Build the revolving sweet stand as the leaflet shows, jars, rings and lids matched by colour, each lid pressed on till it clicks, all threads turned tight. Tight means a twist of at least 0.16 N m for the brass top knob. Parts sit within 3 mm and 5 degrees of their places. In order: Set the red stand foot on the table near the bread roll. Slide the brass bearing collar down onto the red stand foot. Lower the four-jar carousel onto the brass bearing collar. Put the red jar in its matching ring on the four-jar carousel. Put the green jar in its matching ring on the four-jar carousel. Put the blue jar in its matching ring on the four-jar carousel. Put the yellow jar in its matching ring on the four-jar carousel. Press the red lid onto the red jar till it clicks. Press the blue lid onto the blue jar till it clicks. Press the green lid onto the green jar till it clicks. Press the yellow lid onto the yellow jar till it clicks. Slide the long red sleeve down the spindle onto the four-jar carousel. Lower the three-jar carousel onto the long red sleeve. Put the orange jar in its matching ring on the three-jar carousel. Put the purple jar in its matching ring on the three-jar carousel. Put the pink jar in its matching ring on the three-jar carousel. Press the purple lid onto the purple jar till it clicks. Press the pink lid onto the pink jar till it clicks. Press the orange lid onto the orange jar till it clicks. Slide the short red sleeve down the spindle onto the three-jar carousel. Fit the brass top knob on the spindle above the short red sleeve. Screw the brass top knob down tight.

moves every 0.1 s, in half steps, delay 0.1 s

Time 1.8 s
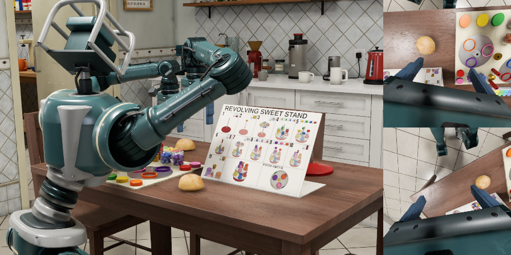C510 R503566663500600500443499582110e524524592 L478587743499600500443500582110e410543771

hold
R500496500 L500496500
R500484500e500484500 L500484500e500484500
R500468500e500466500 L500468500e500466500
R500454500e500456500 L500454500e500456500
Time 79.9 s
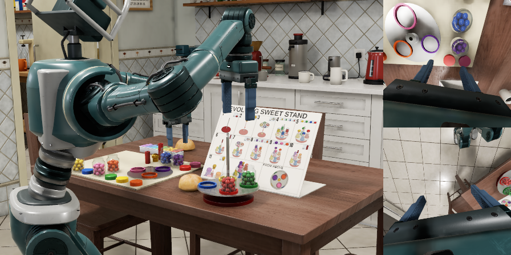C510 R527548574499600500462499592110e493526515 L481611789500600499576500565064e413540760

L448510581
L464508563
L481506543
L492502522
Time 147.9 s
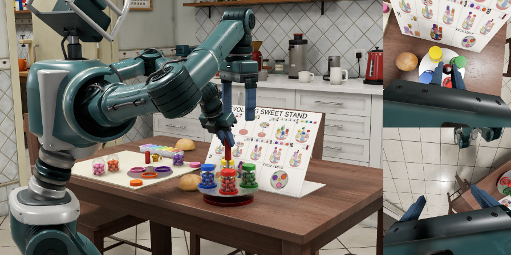C510 R527548574499600500462499592110e492526515 L528594697535584543578500437019e465527730

L500558498
L500538500
L500524500
L500516500
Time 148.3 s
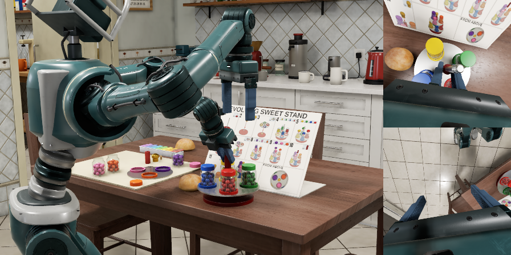C510 R527548574499600500462499592110e492526515 L528606697534584542578500437019e467533729

L500516500
L500510500
hold
hold
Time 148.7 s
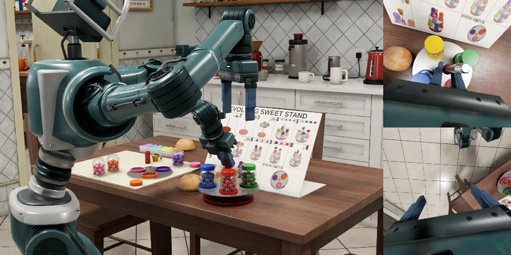C510 R527548574500600500462499592110e492526515 L528609697535584542578500437019e467535729

L500500500500500500500
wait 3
L500500500500500500518
hold
hold
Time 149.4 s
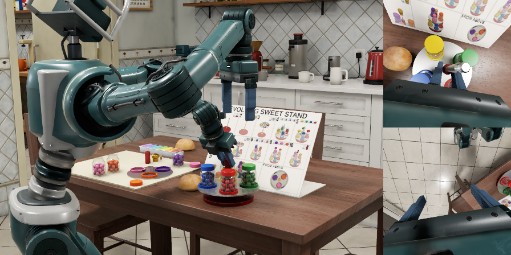C510 R527548574499600500462499592110e492526515 L528609697535584542578500437026e467535729

hold
hold
L494488493
L485472487
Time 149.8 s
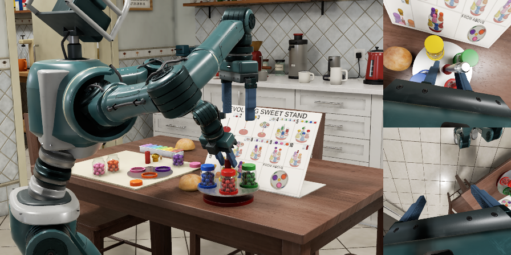C510 R527548574499600500462499592110e492526515 L528609697535584542578500437037e467535729

L472456484
L458446486
L444454506
L433468531498500502508
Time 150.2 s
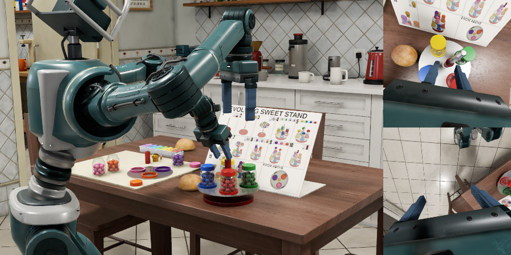C510 R527548574499600500462499592110e492526515 L522600694535584542577500437037e465530730

L426488555
L425506571500500500500
L427518581502502500500e416500567
L431522587
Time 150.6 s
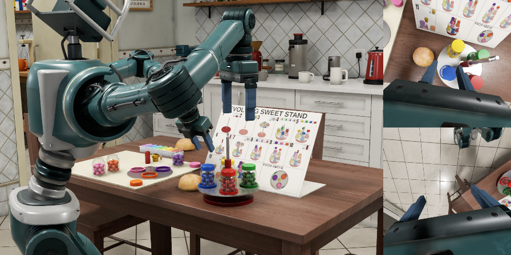C510 R527548574499600500462499592110e492526515 L507597704535584542577500437045e453527743

L435524590
L438526591
L440522593500502500500
L443516594
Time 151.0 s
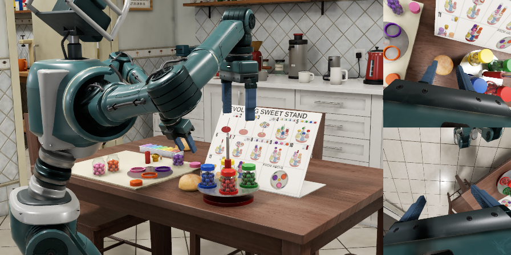C510 R527548574499600500462499592110e492526515 L493602723535584542577500436045e431530755

L443508594500502500500e361536522
L439502597
L436508594
L435518590502502500500
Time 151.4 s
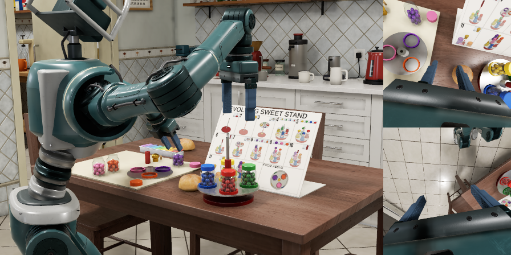C510 R527548574499600500462499592110e492526515 L480604743536584541575499434045e401537760

L437534585
L438544583
L443550576
L448554571500502502500
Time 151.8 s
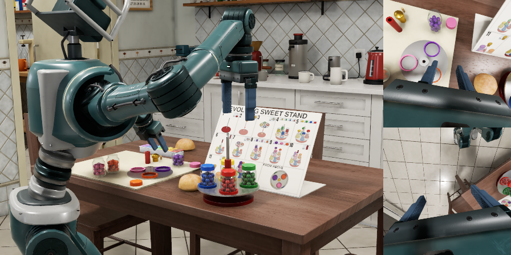C510 R527548574499600500462499592110e492526515 L466611761537584541575500434045e376543755

L461546555
L473532538500500500500
L486516519
hold
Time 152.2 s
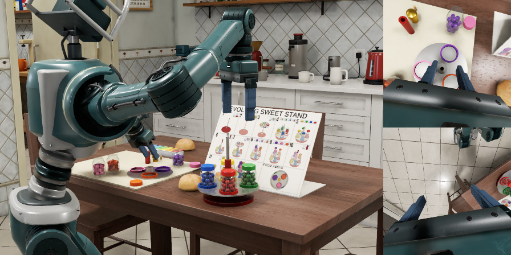C510 R527548574499600500462499592110e492526515 L457620773536584540574500433045e369544752

hold
hold
hold
L500514500
L500528500
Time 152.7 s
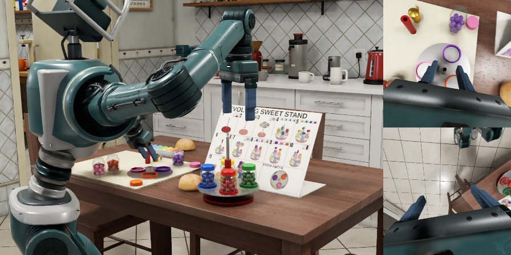C510 R527548574499600500462499592110e492526515 L457621774536584540574500433045e368544752

L500538502
L500538500
L500532500
L498524498
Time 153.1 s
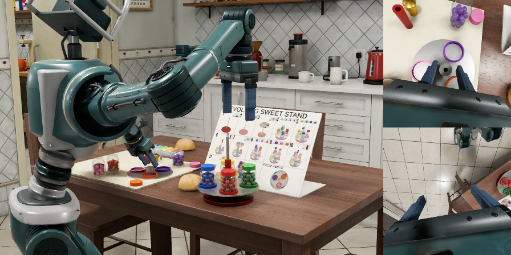C510 R527548574499600500462499592110e492526515 L457629774536584541574500433045e372544754

L500512500
L500504500
hold
L500500500500500500475
hold
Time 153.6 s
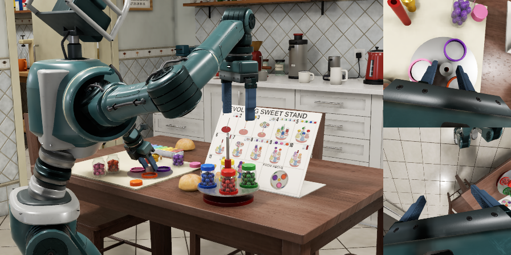C510 R527548574499600500462499592110e492526515 L457631774536584541574500433045e374544754

hold
hold
hold
hold
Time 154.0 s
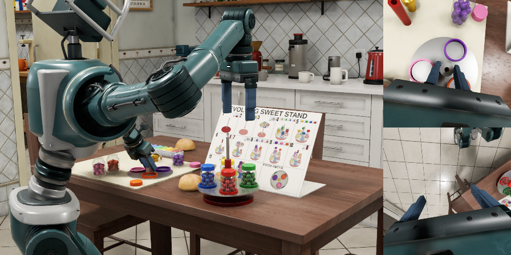C510 R527548574499600500462499592110e492526515 L457631774536584541574500433031e374544754

L500496500
L500478500
L502454498e478494492
L512430489
L522416477
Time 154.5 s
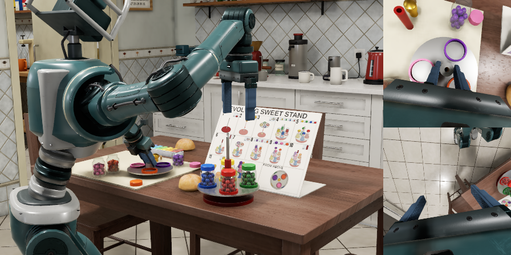C510 R527548574499600500462499592110e492525515 L457625774536584540575500433031e372543753

L539412461
L552418448500502500500
L564426437500504500500
L567434432
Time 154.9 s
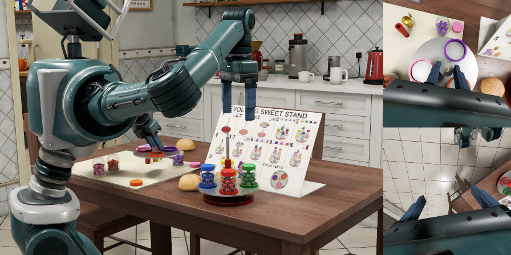C510 R527548574499600500462499592110e492525515 L466607765536584540574500433031e373542754

L566436428502502498500
L566440428500504498500
L566440428
L568442428500502500500
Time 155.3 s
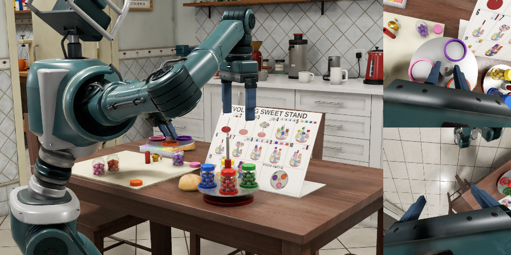C510 R527548574499600500462500592110e492525515 L480594750537584539572500431031e390539759

L566444426502502500500
L568444424
L568448424500504498500e608464481
L569450424e605462473
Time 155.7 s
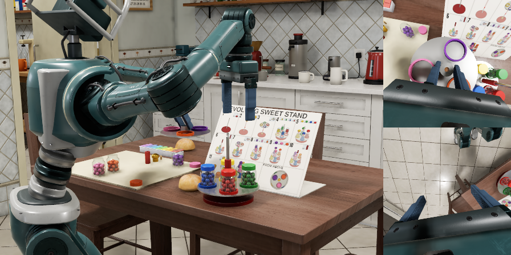C510 R527548574499600500462500592110e492525515 L495583734538584539572501430031e413534760

L569454422500504500500e603464466
L571460419e605468455
L572470417e601474448
L574478417500504498500e596480441
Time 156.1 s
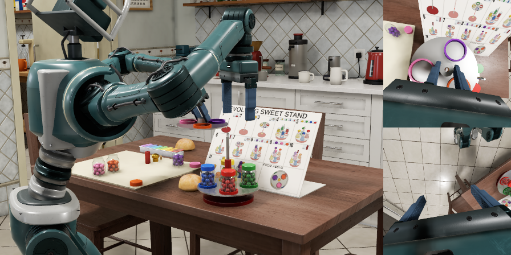C510 R527548574499600500462500592110e492526515 L510574717538584538570501429031e436526753

L571488419e585488439
L566496426e575494439
L549504444e555500451
L533506464e534502468
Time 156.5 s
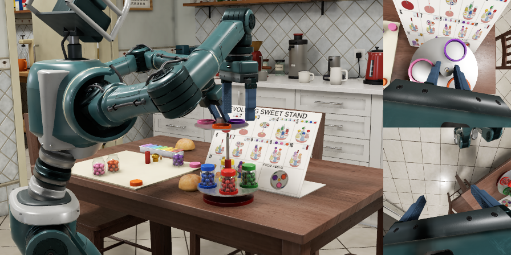C510 R527548574499600500462499592110e492526515 L525572701539584538569500428031e455523740

L517504482
hold
hold
hold
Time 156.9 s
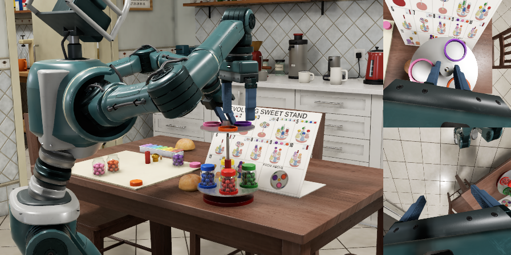C510 R527548574499600500462499592110e492526515 L528573698540584538569500428031e460524735

hold
L500506498
L501516496
L499520496
L500516498
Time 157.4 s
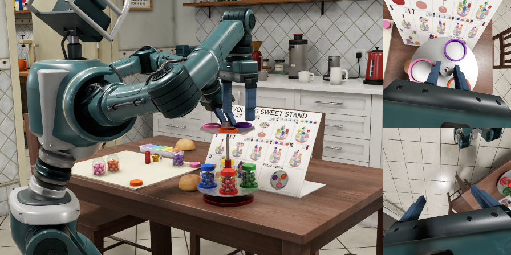C510 R527548574499600500462499592110e492526515 L528575697540584538569500428031e460525735

L500512500
L500510500
L500506498
L498502498
